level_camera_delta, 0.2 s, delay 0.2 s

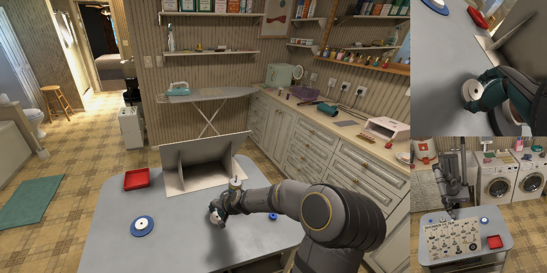R 49 660 468, 0 100 0, -57 0 82, 49, tips 13 9 105, 17 70 105, 3 71 105. Base. Camera 1537, 0 51 86, 100 0 0

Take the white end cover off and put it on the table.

R500506500500500500499t500499500i500501500m500501500
